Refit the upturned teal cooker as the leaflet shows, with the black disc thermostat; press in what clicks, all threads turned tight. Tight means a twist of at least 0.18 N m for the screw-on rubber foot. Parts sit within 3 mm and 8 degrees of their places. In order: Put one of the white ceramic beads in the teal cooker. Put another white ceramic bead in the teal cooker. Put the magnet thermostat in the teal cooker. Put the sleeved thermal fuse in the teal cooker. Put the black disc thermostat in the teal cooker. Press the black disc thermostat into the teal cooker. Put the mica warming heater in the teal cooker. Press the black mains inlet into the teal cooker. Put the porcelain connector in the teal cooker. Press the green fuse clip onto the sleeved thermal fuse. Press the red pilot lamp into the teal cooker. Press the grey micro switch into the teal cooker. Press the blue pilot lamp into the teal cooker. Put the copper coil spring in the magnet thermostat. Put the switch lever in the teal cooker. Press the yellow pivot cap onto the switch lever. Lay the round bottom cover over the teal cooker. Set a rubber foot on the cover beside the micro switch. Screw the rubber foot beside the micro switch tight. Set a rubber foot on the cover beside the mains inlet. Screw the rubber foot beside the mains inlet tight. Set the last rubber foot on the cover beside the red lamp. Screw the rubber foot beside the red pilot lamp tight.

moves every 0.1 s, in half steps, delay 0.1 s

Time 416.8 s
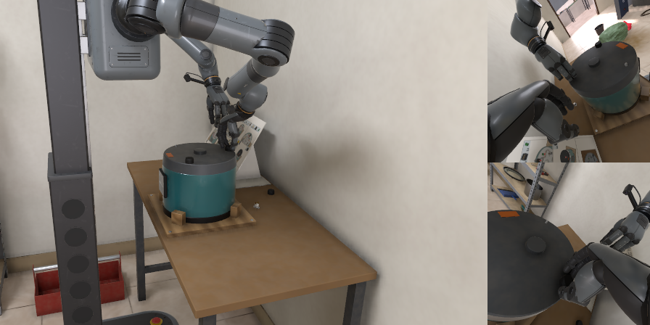C519 R491614618499600501428499570028t517525623i526569625m506569625r487540566e519524525 L477606660500600499447501585029t517476623i526430625m506431624r487460567e401500696

R502500499500406500500
R503498501500398500500
R502498503498396501500
R502500503499396498500e470500598
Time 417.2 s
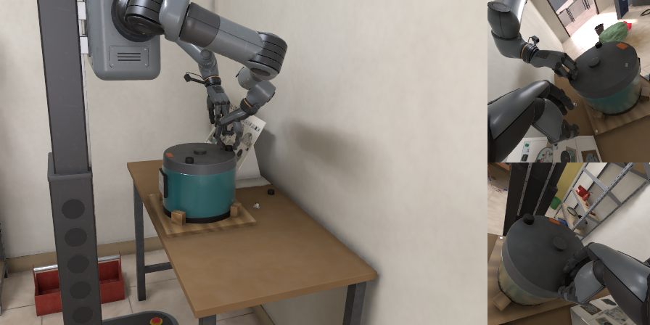C519 R491614618498600502401498513028t517525623i526569625m506569625r487540566e516529535 L478606660500600499447500585029t517476623i526430625m506431624r487460567e401500696

R502500503499394498500
R503498501498396497500
R503500501498402497500e462490574
R503500501498436497500
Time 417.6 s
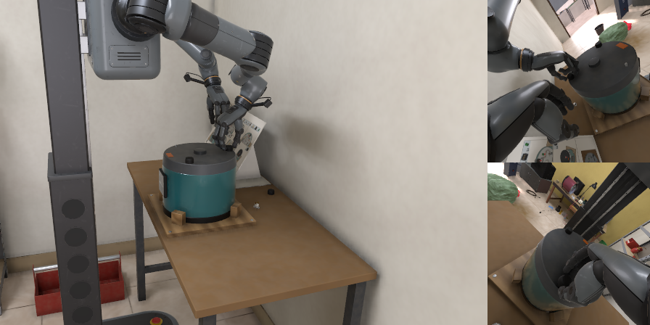C519 R491615618497600501426499433028t517525623i526569625m506569625r487540566e507529559 L477606660500600499447500585029t517476623i526430625m506431624r487460567e401500696

R503500501499476498500
hold
R503500498501500497500t500502500i500497500m500498500
Rt500505500i499494500m500495500
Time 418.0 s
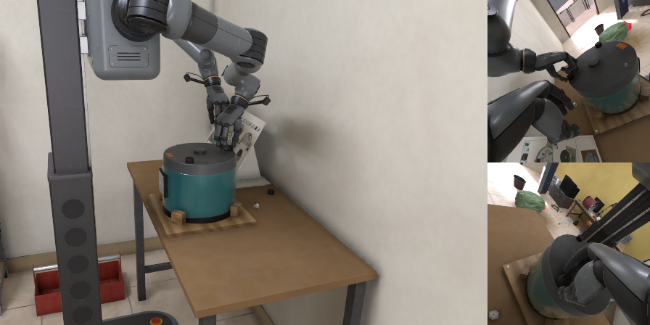C519 R491615618497600501434499425027t517525623i525569625m506568625r487540566e505528561 L477606660500600499447501585029t517476623i526430625m506431624r487460567e401500696

Rm500495500
Rt500499500i499495500m500495500
Rt500504499i500498499m500499499
Rt501512497i500495498m500496498r500500498
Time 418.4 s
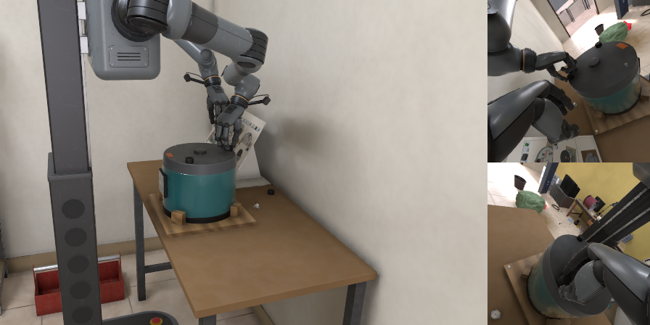C519 R491615618498600501434500425021t517526624i525564625m506564625r487540566e506528560 L477606660500600499447501585029t517476623i526430625m506431624r487460567e401500696

Rt502519495i499492497m500493497r500500497
Rt502519494i499491497m500492497r500500497
Rt502519494i499490497r500500497
Rm500491496r500500497
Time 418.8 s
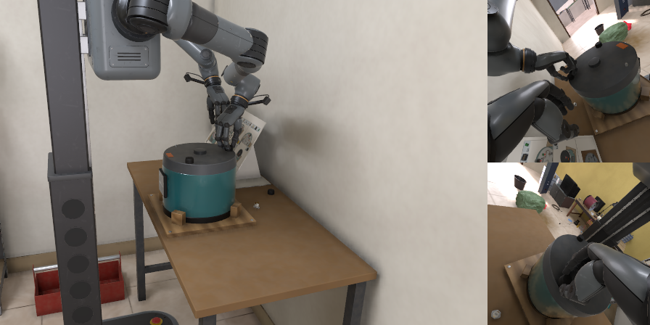C519 R492615618498600501434500425018t517529623i525563624m506564624r487540563e506528561 L477606660500600499447501585029t517476623i526430625m506431624r487460567e401500696

R499500498500504500500r500500497
R499500498500538500500r500500497
R498500497500580500500e529504450
R498500497501600502500m500491497r500501498
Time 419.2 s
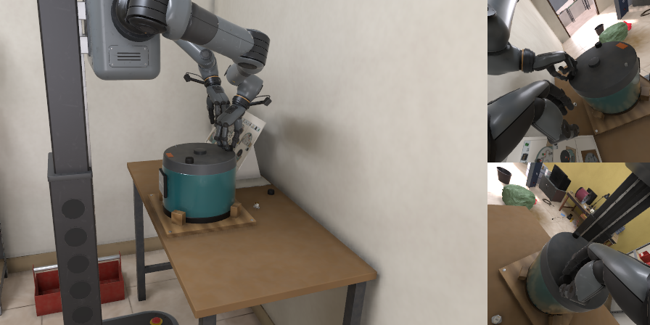C519 R491615618499600501414499449018t516529623i525563624m506563624r487540559e509529555 L477606660500600499447501585029t517476623i526430625m506431624r487460567e401500696

R496500498501602502500
R496500498501602502500e532502410
R496500498501602502500r500501498
R496502498500604500500
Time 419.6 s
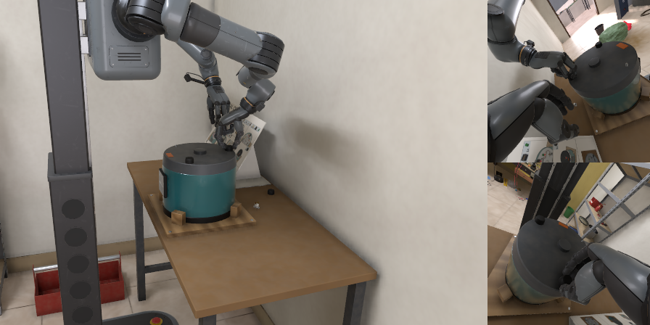C519 R492614618499600501401499515018t516529623i525563624m506563624r487541558e514529541 L478606660500600499447501585029t517476623i526430625m506431624r487460567e401501696

R496502498500600500500e518476421
R496502498502590499500
R496502498502574499500
R494502499501568502500
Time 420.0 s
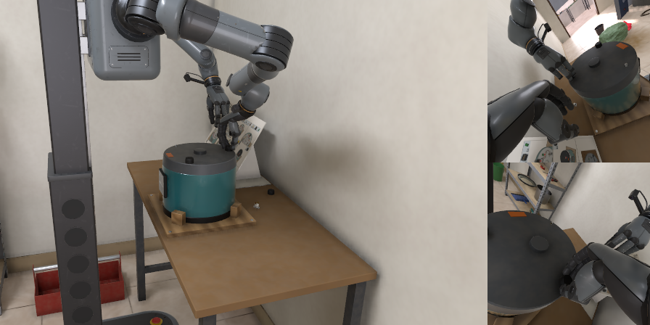C519 R491614618499600500440499580018t516529623i525563624m506564624r487542556e519524523 L477606660500600499447501585029t517476623i526430625m506431624r487460567e401501696

R492502498501568502500e478560440
R490502499501568502500
R493502500500572500500t505519494r500501500
R494502502500586500500
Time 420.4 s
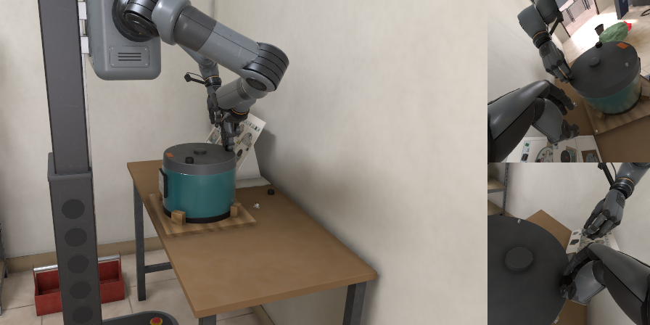C519 R491614618498600500489499599017t515529623i525562624m506564625r486542556e511540510 L478606660500600499447500585029t517476623i526430625m506431624r487460567e401500696

R494502502501598497500
R494500502501602497500
R497502502499604498500e418588527
R498502501499602498500i499492498m500489495
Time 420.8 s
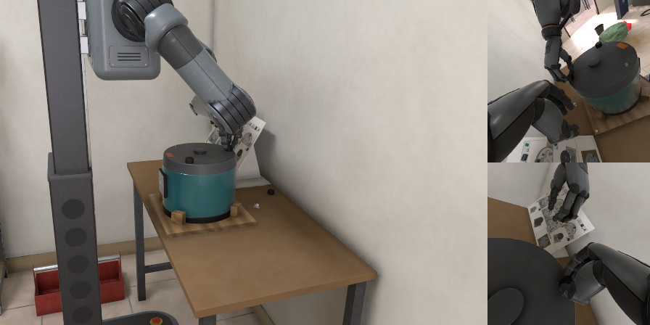C519 R492614618498600501561501579016t517530623i525562624m506565625r486543556e493563510 L477606660500600499447500585029t517476623i526430625m506431624r487460567e401501696

R499502503499602498500
R499502503499604498500e422552579
R498500501499596498500
R497500499497560499500
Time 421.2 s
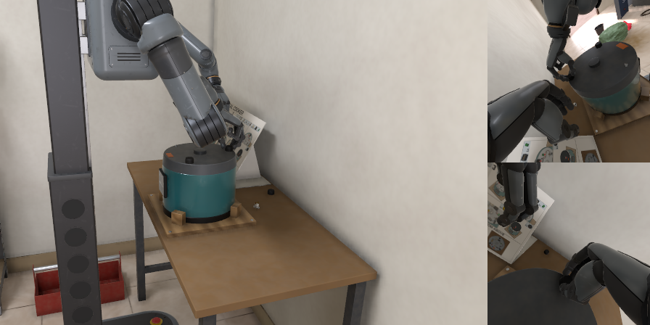C519 R492615618498600502599502515016t517530623i525562625m506565624r486543556e476574525 L477606660500600499447500585029t517476623i526430625m506431624r487460567e401501696

R496500500497520499500
hold
Rt502516495
Rt501512497i499493498m500491497
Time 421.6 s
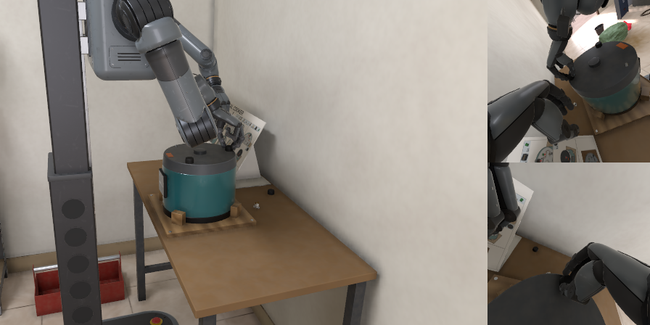C519 R492615618498600501600502505016t518531623i525562625m506565624r486543556e474575527 L478606660500600499447500585029t517476623i526430625m506431624r487460567e401501696

Rt500504499i500498499m500497499
Rt500499500i500501500m500501500
Rt500499500i500501500m500501500
Rt500498500i500501500m500501500
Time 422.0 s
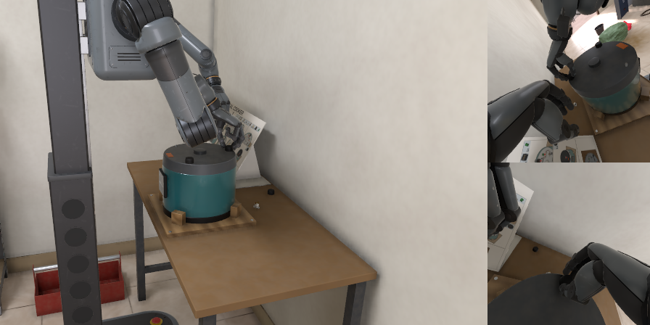C519 R492615618498600501600502506020t517529623i525564625m506567625r486543556e474575527 L477606660500600499447500585029t517476623i526430625m506431624r487460567e401501696

Rt500498500i500502500m500502500
Rt500497500i500502500m500502500
Rt500498500i500502500m500502499
Rt500499500
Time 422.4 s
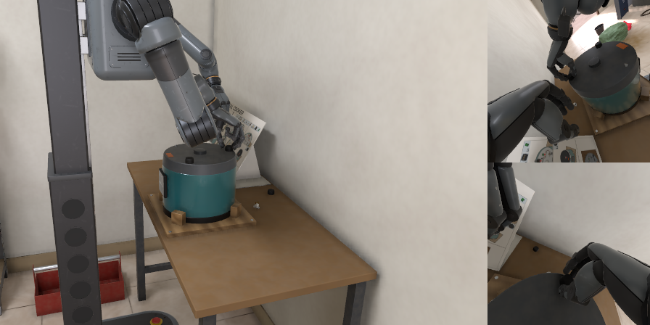C519 R492615618498600501600502506025t517527623i525567625m506570625r486543556e474575527 L477606660500600499447501585029t517476623i526430625m506431624r487460567e401501696

hold
R502500499
Rt500499500i500502499m500499500r500498504
R500500500500494500500i500502500r500497506
R500500500500458500500t500498501r500498507
R499500498500418500500r500500506e565468432
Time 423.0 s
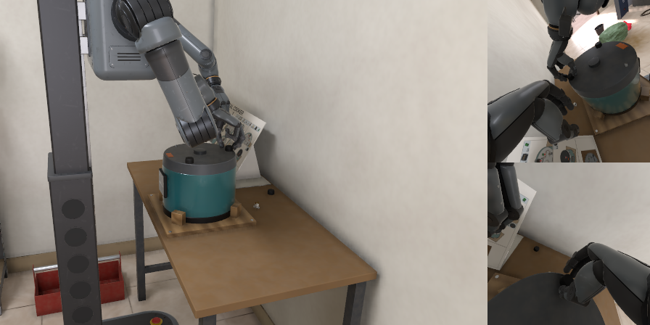C519 R492615619498600500599502512027t517526623i526569625m506569624r487540561e474575527 L477606660500600499447501585029t517476623i526430625m506431624r487460567e401501696

R500500496500400500500r500500504
R500500496501396502500
R498500497501398502500e579432442
R498498497501396502500
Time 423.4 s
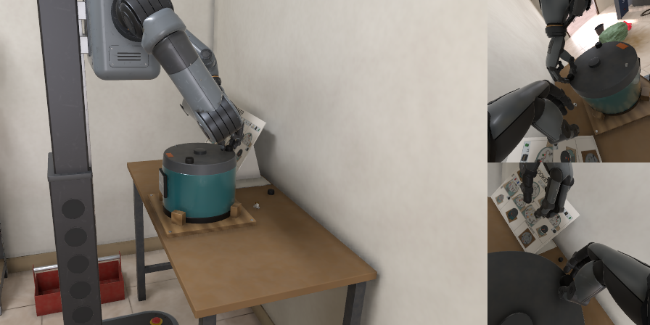C519 R491615618499600500557501582028t517524624i526569625m506569624r487540566e494562509 L478606659500600499447500585029t517476623i526430625m506431624r487460567e401500696

R499498498501396502500
R499498498501398502500r500500501e586390508
R501498497501412502500
R503498498501424502500
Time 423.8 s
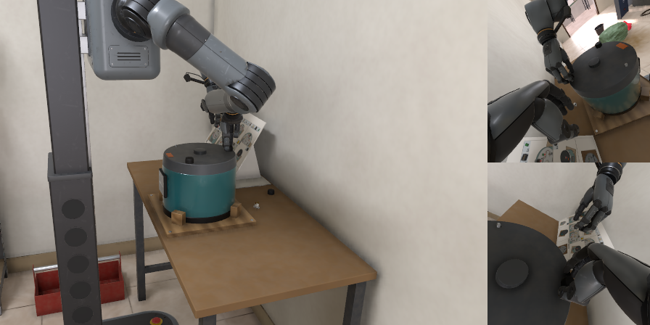C519 R491614618499600500486499599028t517524624i526569625m506569624r487540567e511540510 L477606660500600499447500585029t517476623i526430625m506431624r487460567e401500696

R503500498501430502500
R504498500500434500500
R504498500499438498500
R503498501498440501500e501492542
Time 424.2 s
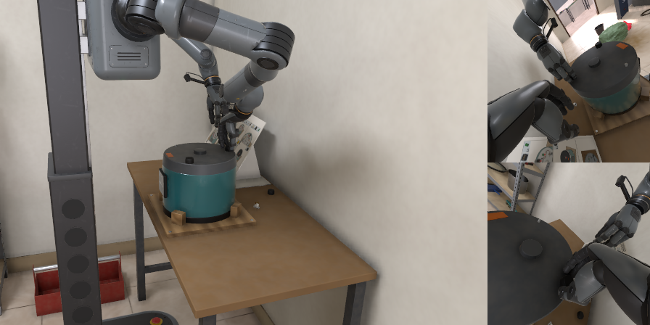C519 R491614618500600501444499583028t517524624i526569625m506569624r487540567e519523521 L477606660500600499447500585029t517476623i526430625m506431624r487460567e401500696

R500498500498426501500e487542532
R499498498498408501500
R500498500499398503500
R499500503498396501500
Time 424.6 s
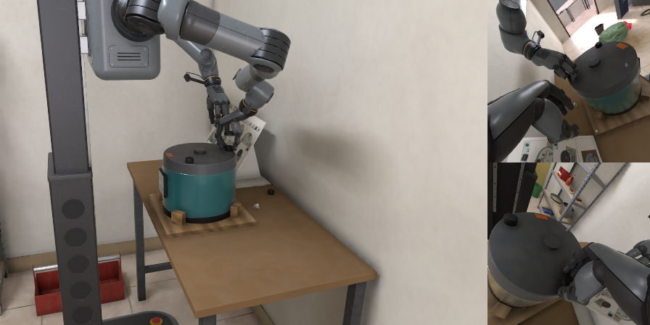C519 R491614618499600502404498527028t517524624i526569625m506569624r487540567e516528535 L478606659500600499447500585029t517476623i526430625m506431624r487460567e401500696

R499500503497396499500e471504595
R501500502499394498500
R501498502499396498500e462494589
R503498501498398497500
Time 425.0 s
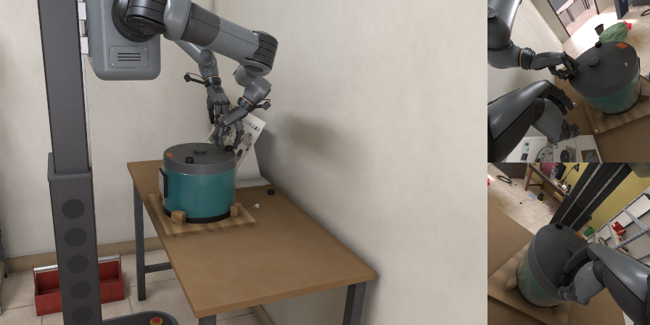C519 R491615618497600502413499450029t517524624i526569625m506569624r487540567e509529554 L477606660500600499447501585029t517476623i526430625m506431624r487460567e401501696

R503500501498428497500
R500500500499470498500
hold
Rt500502500i500498500
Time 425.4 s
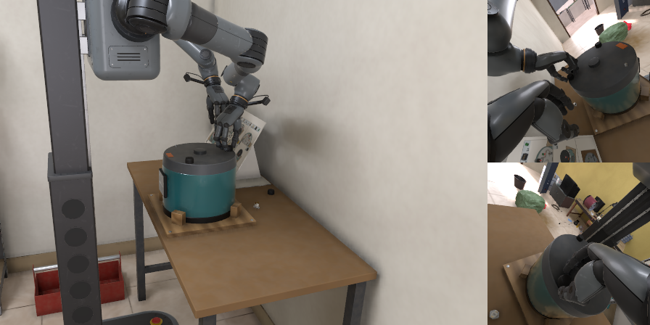C519 R491615618498600501434500425029t517524624i526569625m506569624r487540567e506528560 L477606660500600499447501585029t517476623i526430625m506431624r487460567e401501696

Rt500506500i499494500m500496501
Ri499494500
Rt500500499i499494500m500495500
Rt500503499i500498499m500499499
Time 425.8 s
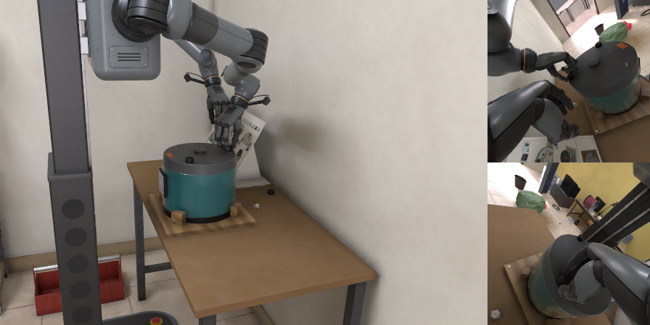C519 R491615618498600501434500425021t517527624i525564625m506565625r487540567e506528561 L477606660500600499447501585029t517476623i526430625m506431624r487460567e401501696

Rt501511497i500495498m500496498r500500498
Rt501517496i499493498m500494498r500500497
Rm500495498r500500497
Rt502517496i499492498m500495498r500500497
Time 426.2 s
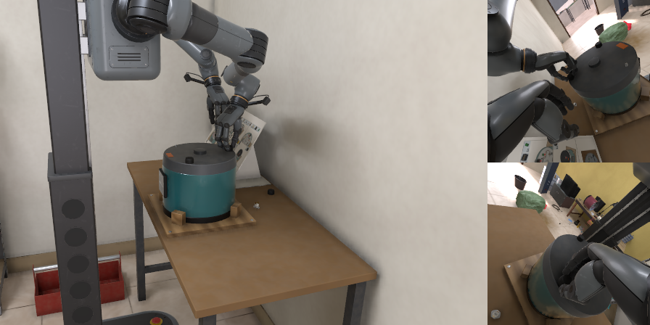C519 R491615618498600501434500425018t517529623i525563625m506563624r487540564e506528561 L478606660500600499447501585029t517476623i526430625m506431624r487460567e401501696

Rt502518495i499491497m500494498r500500497
R499500498500502500500t502520494i499490497m500493498r500500497
R499500498500532500500m500493497r500500497e511498483
R498502497500572500500r500500497
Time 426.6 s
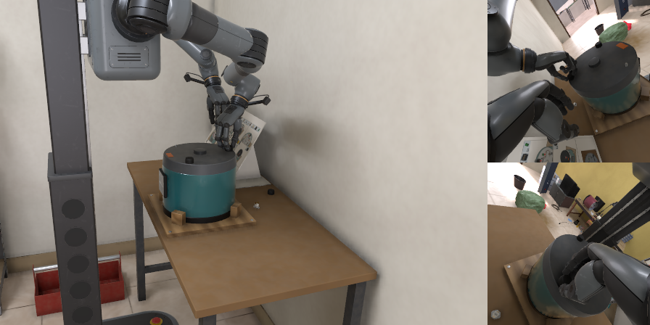C519 R491615618498600501427500432017t516529624i525563625m506563624r487540560e507528559 L477606660500600499447501585029t517476623i526430625m506431624r487460567e401501696

R498502497501596502500
R496500498501602502500r500501498e537504417
R496500498501602502500
R496502498501602502500e529492409
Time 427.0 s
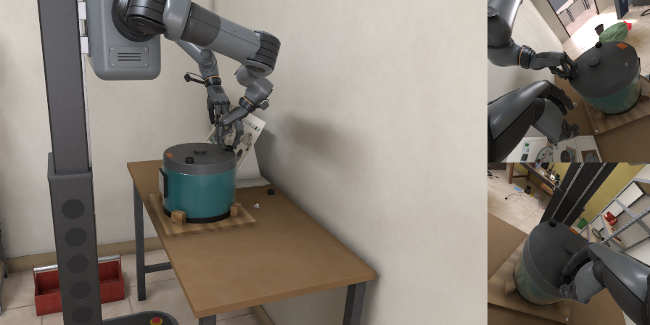C519 R491614618499600501400499491017t516529624i525563625m506563624r487541558e512529547 L478606660500600499447500585029t517476623i526430625m506431624r487460567e401501696

R494502499501604502500t504520494r500501499
R496502498500604500500
R496502498500592500500
R496502498501576502500
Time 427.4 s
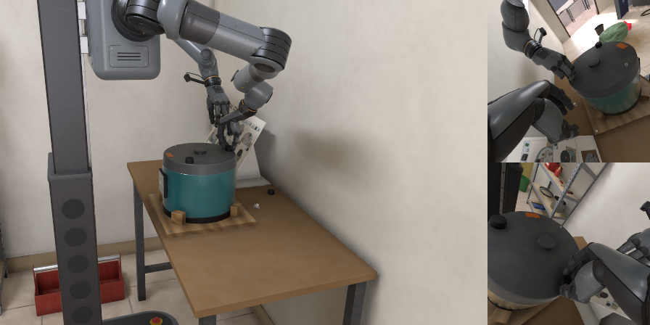C519 R491614618499600500427499569017t516529624i525563625m506564624r487542557e518525526 L477606660500600499447501585029t517476623i526430625m506431624r487460567e401500696

R493502497501564502500
R492502498500562500500
R490502499501566502500
R490500499503570501500
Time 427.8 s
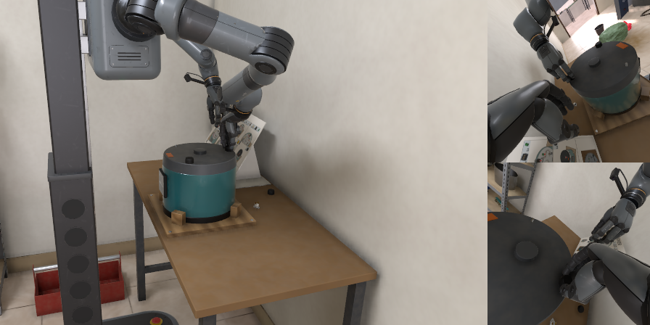C519 R491614618498600500469499595017t515529624i525562625m506564624r487542557e516531515 L478606660500600499447501585029t517476623i526430625m506431624r487460567e401500696

R491500501502578499500
R492502503500592500500t506519494m500491497r500501500
R492500503500600500500
R494500502499604498500e416598514
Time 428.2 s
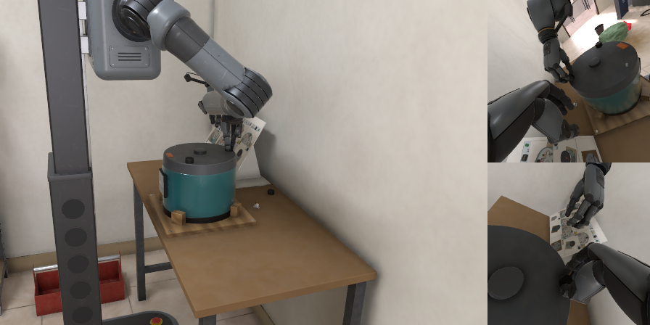C519 R492614618498600500535500594017t515530623i525563625m506564624r486543557e500555507 L478606660500600499447500585029t517476623i526430625m506431624r487460567e401500696

R495500503499604498500
R495500503501604497500
R495500503502604499500e423558572
R498500504500604500500
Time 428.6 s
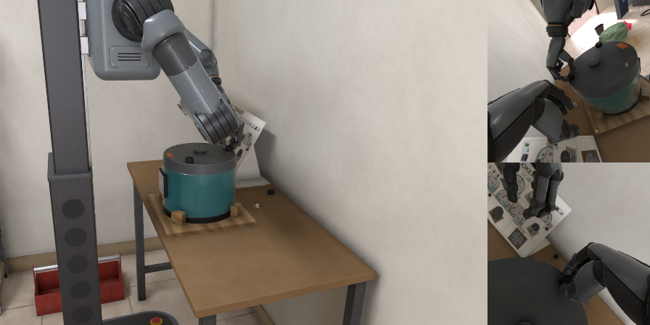C519 R492615618498600501591501541017t516530623i525563625m506564624r486543557e483571518 L478606660500600499447500585029t517476623i526430625m506431624r487460567e401501696

R497500502497580499500
R495500503497538499500
hold
hold
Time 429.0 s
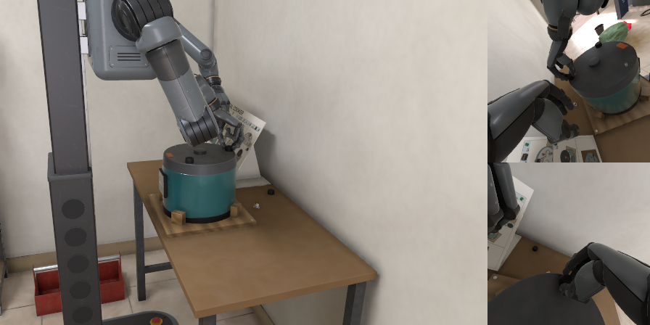C519 R492615618498600500600502505017t516530623i525563625m506564625r486543557e475574527 L477606660500600499447501585029t517476623i526430625m506431624r487460567e401501696

hold
Rt502509498i499494498m500495498
Rt499500500i500499500m500500501
Rt500499500i500501500m500501500
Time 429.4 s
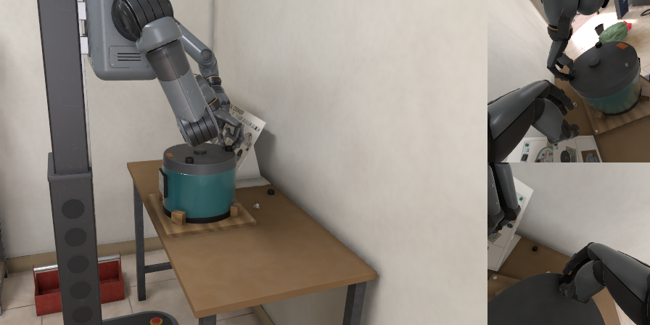C519 R492615618498600500600502505019t516529624i525565625m506565625r486543557e475574527 L478606660500600499447500585029t517476623i526430625m506431624r487460567e401501696

Rt500499500i500501500m500501500
Rt500498500i500502500m500502500
Rt500497500i500502500m500502500
Rt500496500i500503500m500504500
Rm500503499
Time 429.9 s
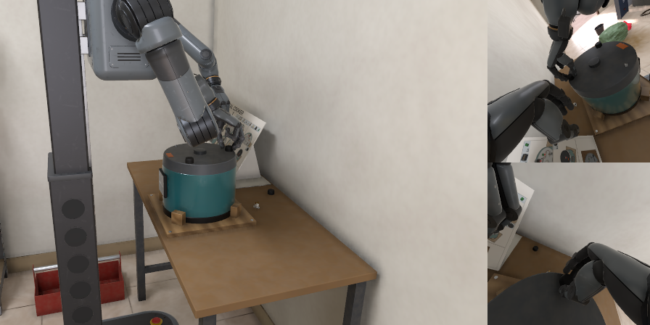C519 R492615618498600500600502506026t516526624i525568625m506569625r486543557e475575527 L477606660500600499447501585029t517476623i526430625m506431624r487460567e401501696

Rm500502499
hold
Rm500499500
Rm500498500r500498504
R500500500500476500500t501500500i500500499r500497506
R499500498500436500500r500498506e552476445
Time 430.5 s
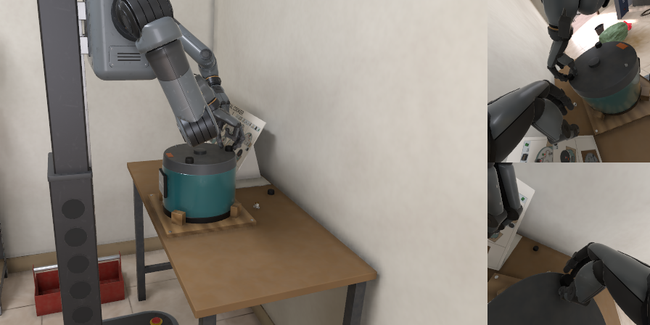C519 R492615619498600500600502508029t516525623i526569625m506570624r487542559e475575528 L477606660500600499447501585029t517476623i526430625m506431624r487460567e401501696

R500500496502408499500r500500504
R500500496501398502500
R500498496501398502500e578436437
R498498497500398500500
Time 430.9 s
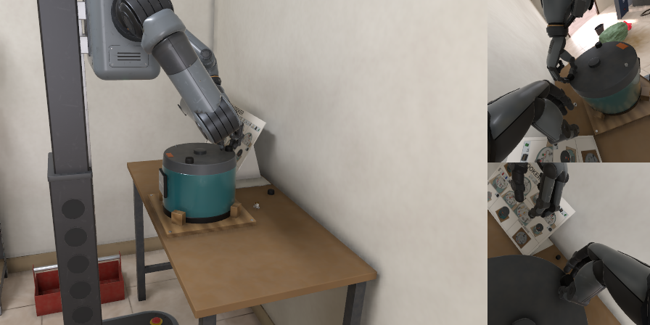C519 R491615618499600500564501576028t517525624i526569624m506570624r487541564e493563511 L478606659500600499447500585029t517476623i526430625m506431624r487460567e401501696

R499500498500396500500
R499500498501396502500e586396497
R501498497502404503500
R503498498501418502500
